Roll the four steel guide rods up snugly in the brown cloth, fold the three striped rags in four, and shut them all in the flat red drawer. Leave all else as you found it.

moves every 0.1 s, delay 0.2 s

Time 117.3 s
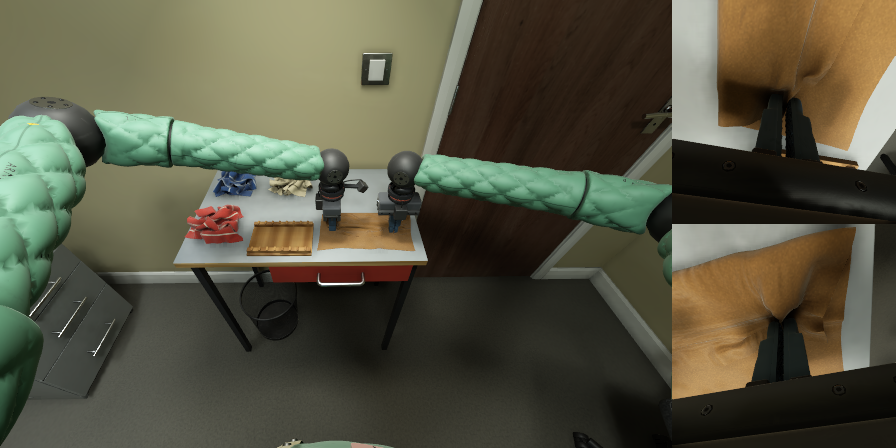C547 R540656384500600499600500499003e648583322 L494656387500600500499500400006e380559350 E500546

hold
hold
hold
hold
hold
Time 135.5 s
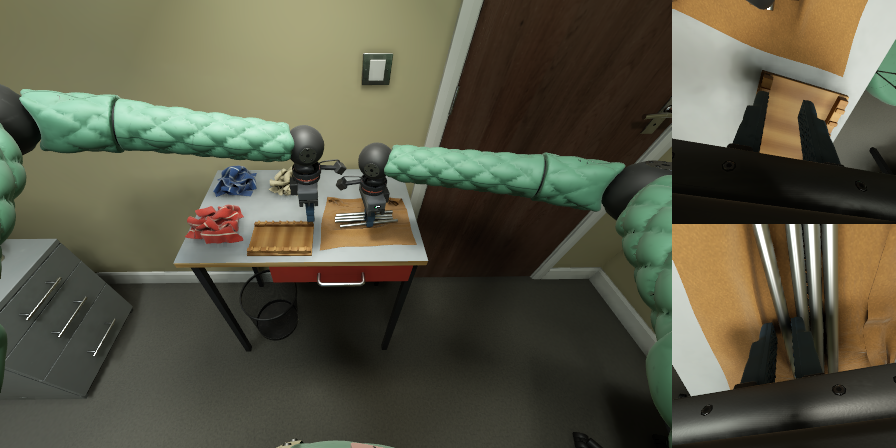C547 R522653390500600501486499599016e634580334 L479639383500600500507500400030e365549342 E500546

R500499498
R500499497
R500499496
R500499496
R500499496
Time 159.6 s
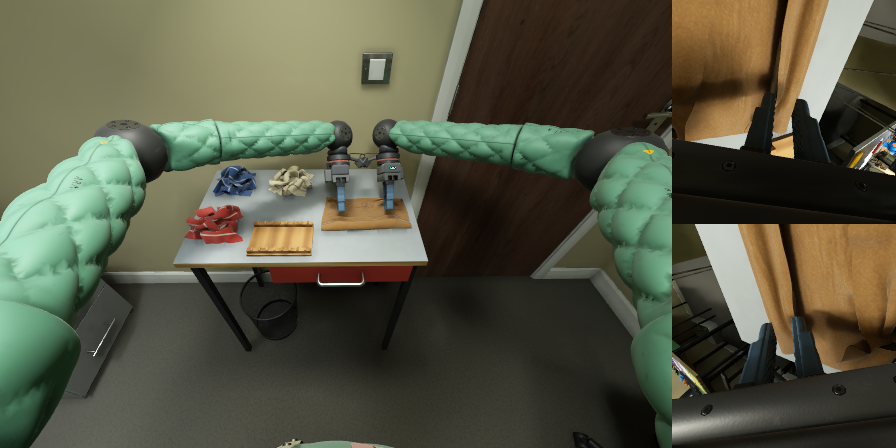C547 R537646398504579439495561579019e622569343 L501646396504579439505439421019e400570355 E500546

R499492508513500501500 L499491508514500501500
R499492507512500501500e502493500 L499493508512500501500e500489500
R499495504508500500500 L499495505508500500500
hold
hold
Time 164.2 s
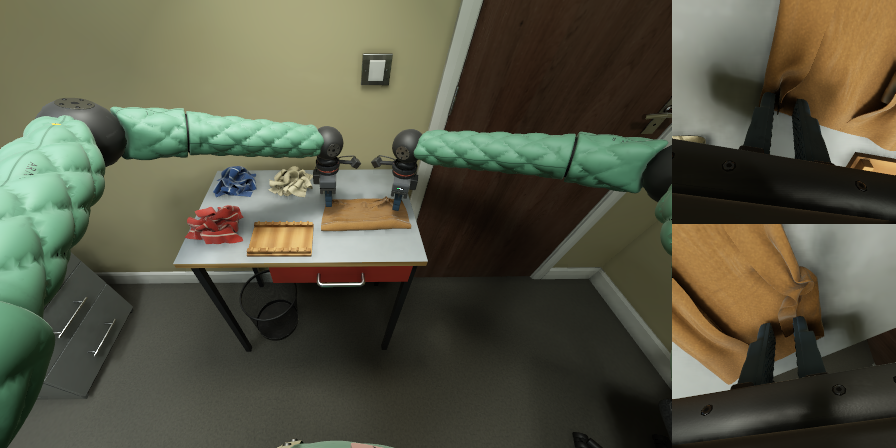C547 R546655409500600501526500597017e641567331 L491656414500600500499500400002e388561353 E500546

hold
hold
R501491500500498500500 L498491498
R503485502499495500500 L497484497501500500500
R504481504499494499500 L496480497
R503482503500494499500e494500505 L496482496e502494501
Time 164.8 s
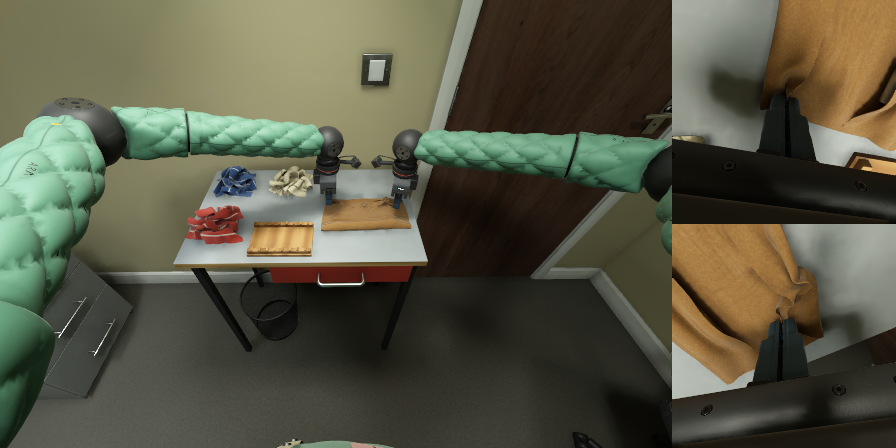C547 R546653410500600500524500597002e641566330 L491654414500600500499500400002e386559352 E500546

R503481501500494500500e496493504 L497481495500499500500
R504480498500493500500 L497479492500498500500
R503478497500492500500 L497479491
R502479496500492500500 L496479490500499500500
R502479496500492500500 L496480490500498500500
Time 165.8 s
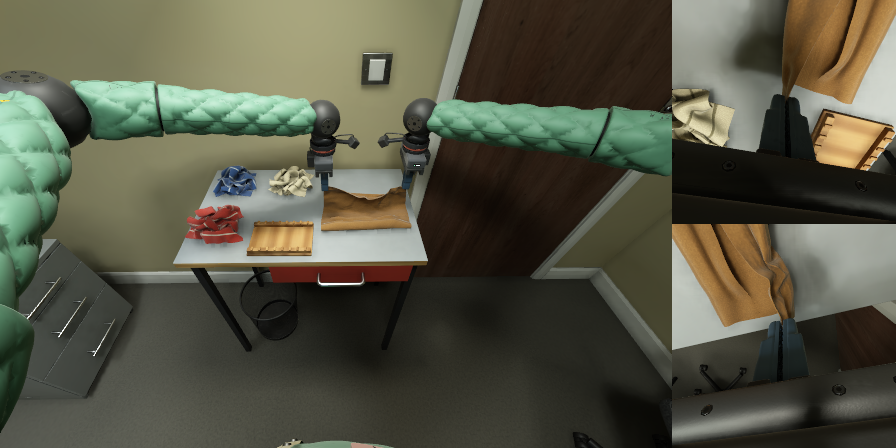C547 R550635410500600500500500600002e645557328 L489635408500600501503501400002e380549350 E500546

hold
hold
hold
hold
R502492495502498500500 L498492493501499500500e500498500
R504485492503497500500 L496485487502498500500e497491498
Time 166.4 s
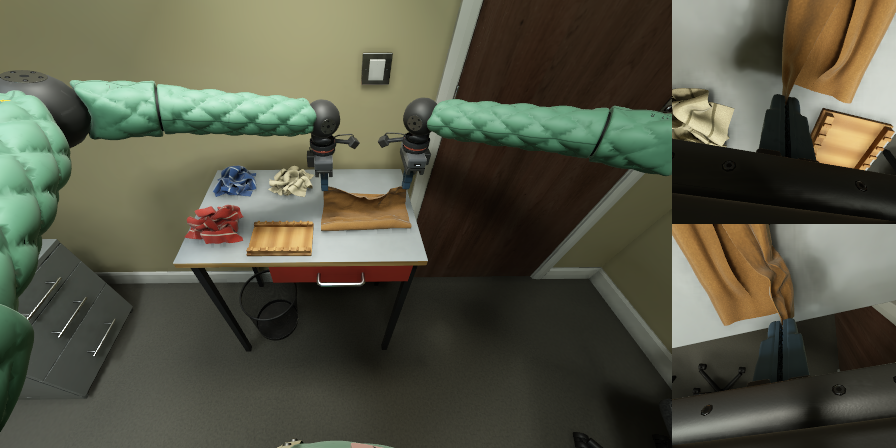C547 R550635410500600500500500600002e645557328 L489635408500600501503501400002e380549350 E500546

R505481490504496500500e505495495 L495481484503497500500e493491496
R504483489504496500500 L495483484503497500500
R502485489505497500500 L497485487504499500500
R499490488505499500500 L498491488505500500500
R499491489505500500500 L499492488505500500500
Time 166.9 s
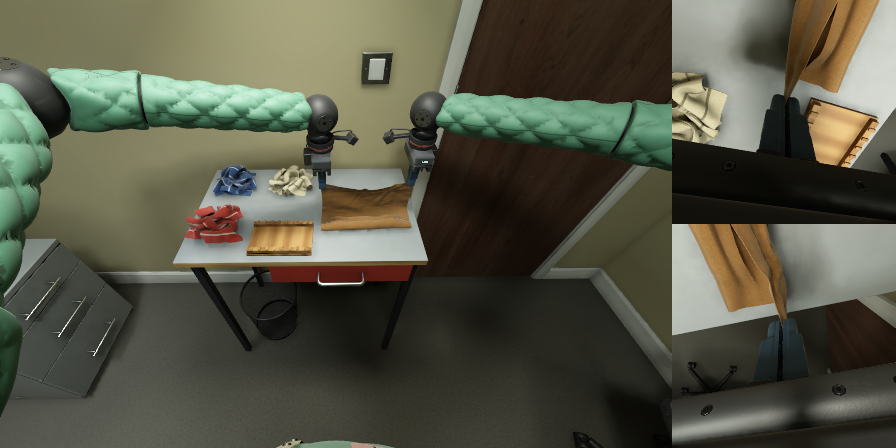C547 R552628406500600506495494600002e651553323 L487628402500600506507506400002e374543347 E500546

R499491489505500500500 L499491488505500500500
R499491487505500500500 L500490487505500501500
R499492487505500500500 L499491488505500501500
R499494492 L499494492504500500500
hold
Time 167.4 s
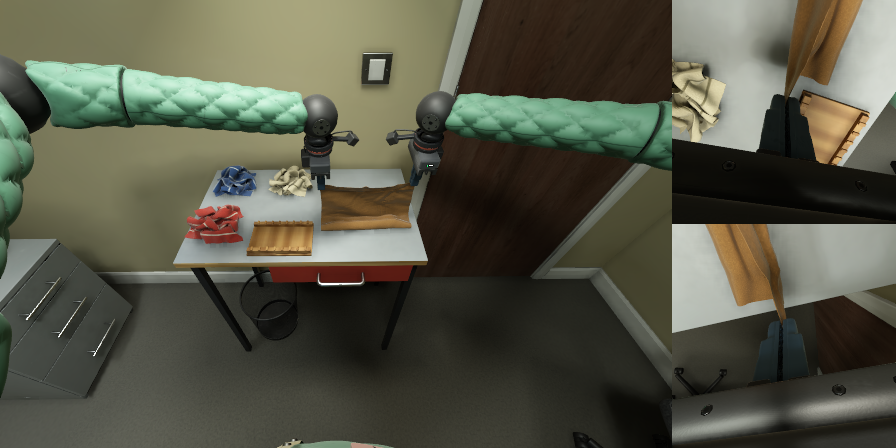C547 R552624400500599516494484599002e656552318 L487624396499599515506515401002e371540345 E500546

hold
hold
hold
hold
hold
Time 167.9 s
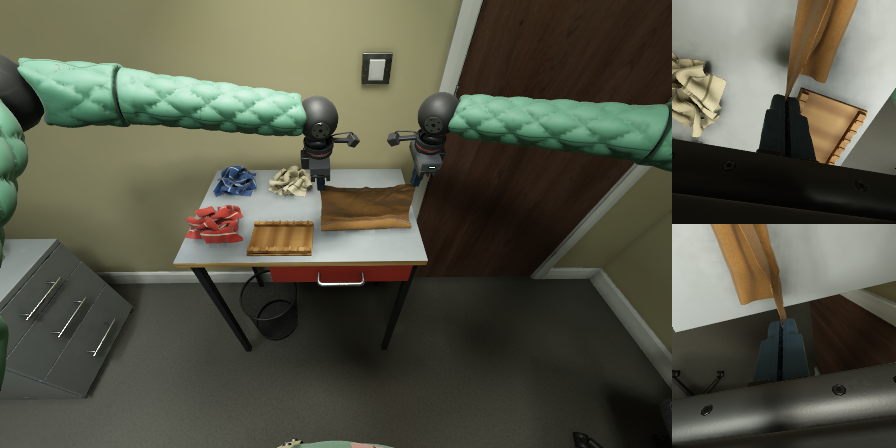C547 R552623399500599517494483598002e656552318 L487623395499598517506517402002e371540344 E500546

hold
hold
hold
R499498491504500500500 L499499491503500500500
R500498482507499501500 L499499482506500500500e499498499
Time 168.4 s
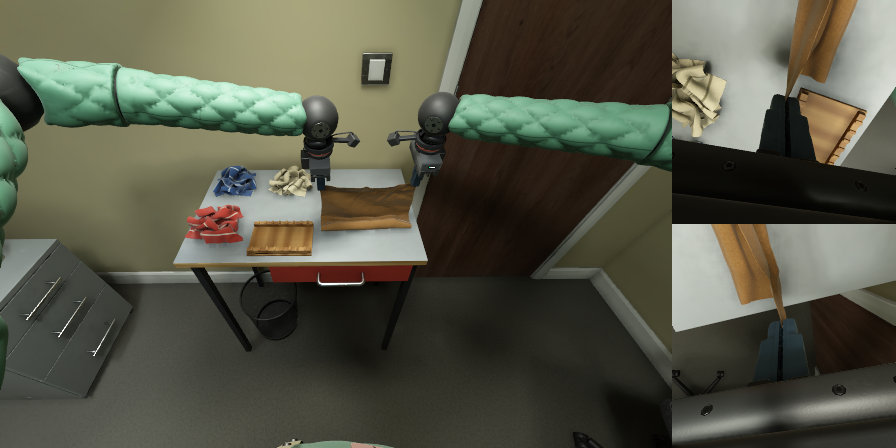C547 R552623399499599517494483598002e656552318 L487623395499598517506517402002e371540345 E500546

R501498478507499501500 L499497478507500500500
R501498478507500501500e510502489 L499497477507500501500
R499501478508500501500e509503490 L498502478508500501500
R498504479509500500500e509506490 L498506479509500501500
R499507478509500500500e509509490 L499507478509500500500
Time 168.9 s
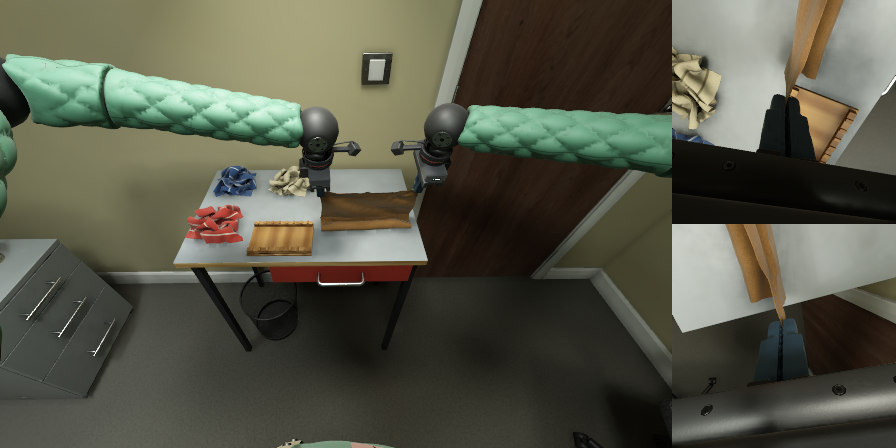C547 R553623390498596528494471596002e662553311 L487623386498596528506528404002e368537343 E500546

R499506479509500501500e508510489 L499506478509500500500e500506501
R500508480510500501500e507509489 L500507480509500501500
R500511481510500500500e506513491 L500512481509500501500
R499513483509500500500e505514493 L499513483509500501500
R499512484509500501500 L499512484510500501500
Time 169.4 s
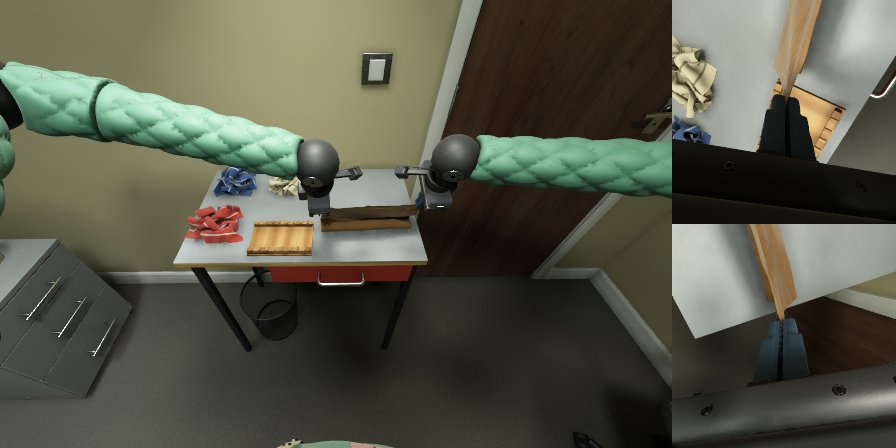C547 R553628379497589545495455589001e668557304 L487628375497590544505544410002e369540344 E500546

R498512485509499501500 L499512485509499501500
R499512487508500500500 L499513487508500500500
R499512488507500500500 L499512488507500500500
R499512489507500500500 L499512489507500500500
R499514490506500500500 L499514490506500501500
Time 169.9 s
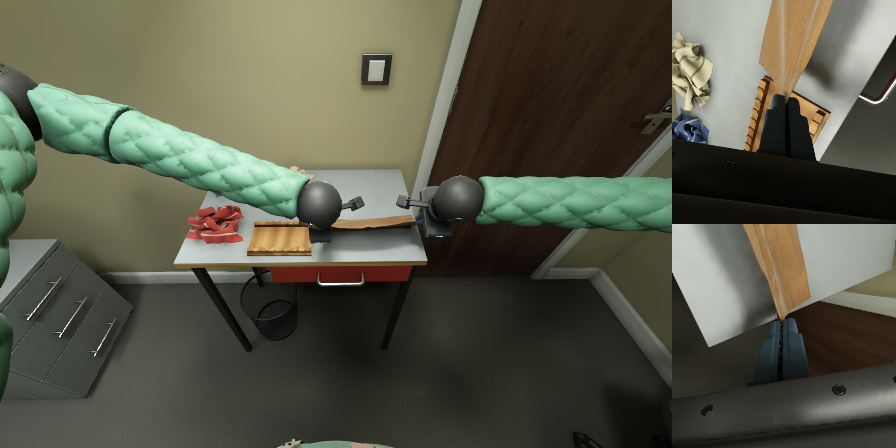C547 R552635372496581558495442581001e670564299 L486635368497582558505558418002e371546346 E500546

R499515492505500500500 L499516492506500501500
R499516493505500501500 L499516493505500500500
R499516493505500501500 L499516493504500500500e507514504
R499509495e498507501 L499508495503500500500
Re498500503 L499502497
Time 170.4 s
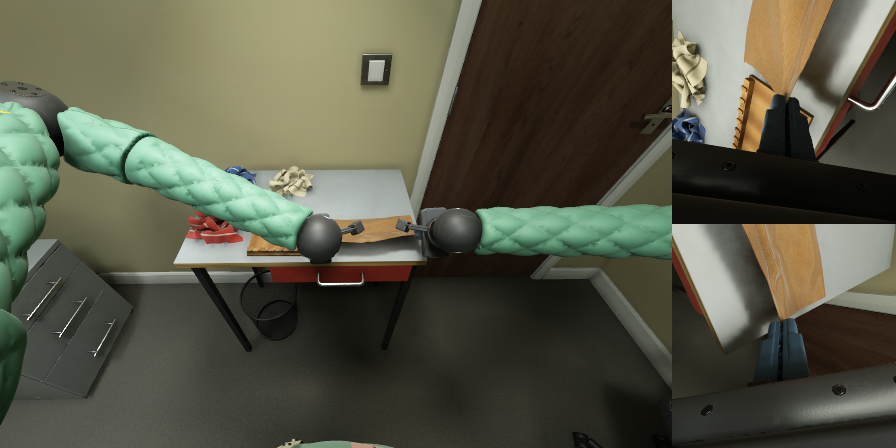C547 R552644368495575566496434575001e671572296 L486644364496575565505566425002e375554348 E500546

hold
hold
hold
hold
L500499500
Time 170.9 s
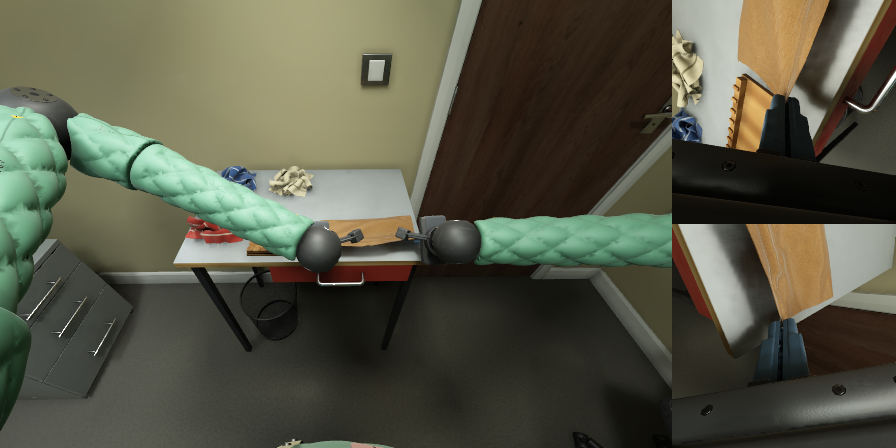C547 R552645367495574567496433574001e671571297 L486645363496574567505567426002e375555349 E500546

R499499500
hold
L499499499
hold
hold
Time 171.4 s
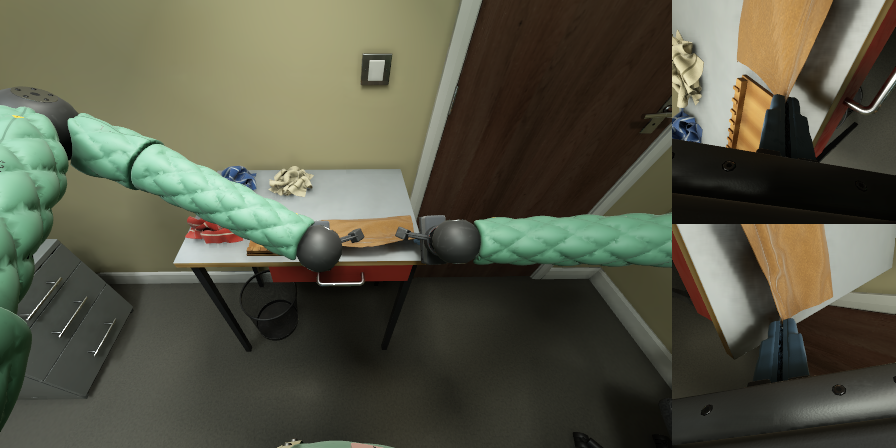C547 R552646368495574567496433574001e671571297 L486645363496574567505567426002e376555349 E500546

hold
hold
hold
hold
hold
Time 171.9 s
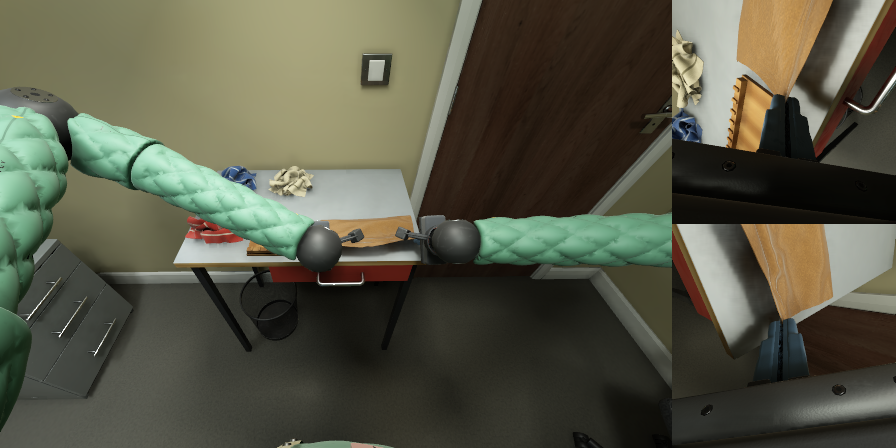C547 R552645368495574567496433574001e671571297 L486645363496574567505567426002e376555349 E500546

hold
hold
hold
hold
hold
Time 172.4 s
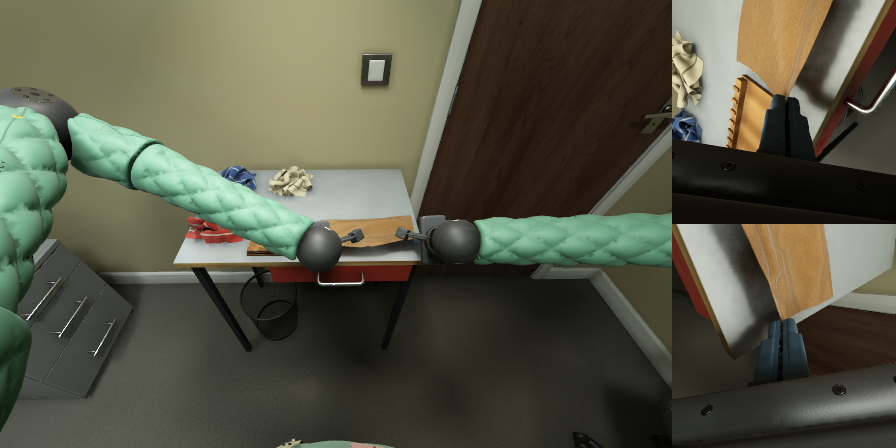C547 R552645368495574567496433574001e671571297 L486645363496574567505567426002e376555349 E500546

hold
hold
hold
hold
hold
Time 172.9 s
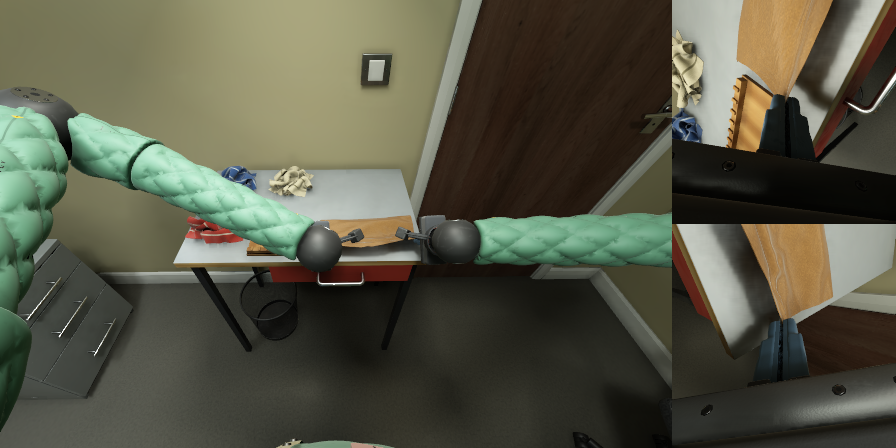C547 R552645368495574567496433574001e671571297 L486645363496574567505567426002e376555349 E500546

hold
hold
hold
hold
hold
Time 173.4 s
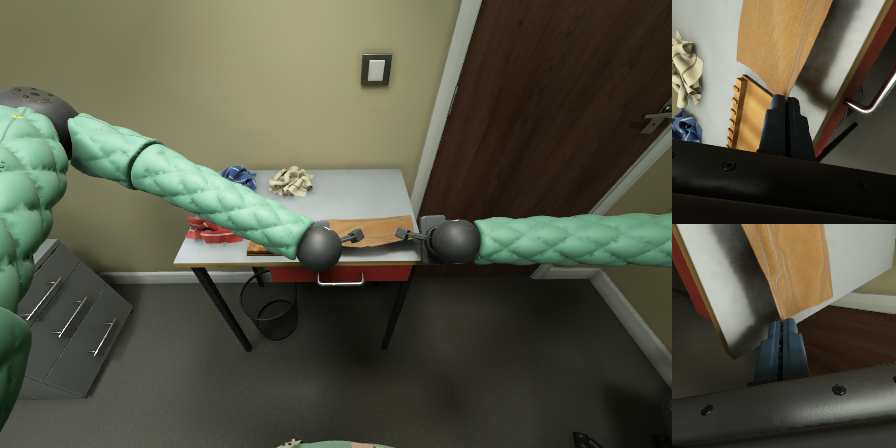C547 R552645368495574567496433574001e671571297 L486645363496574567505567426002e376555349 E500546

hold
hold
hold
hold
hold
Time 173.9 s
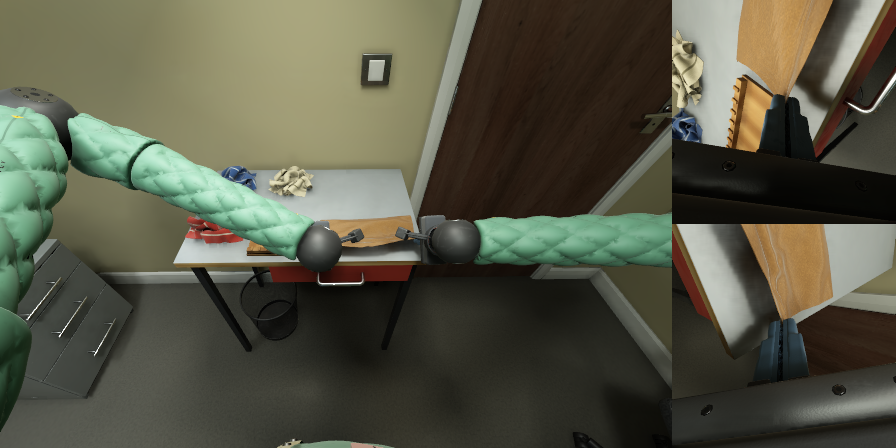C547 R552645368495574567496433574001e671571297 L486645363496574567505567426002e376555349 E500546

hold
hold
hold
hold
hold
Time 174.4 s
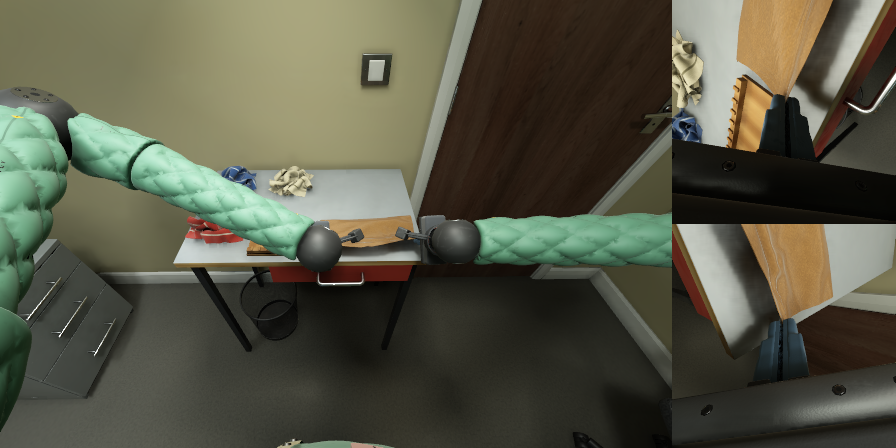C547 R552645368495574567496433574001e671571297 L486645363496574567505567426002e376555349 E500546

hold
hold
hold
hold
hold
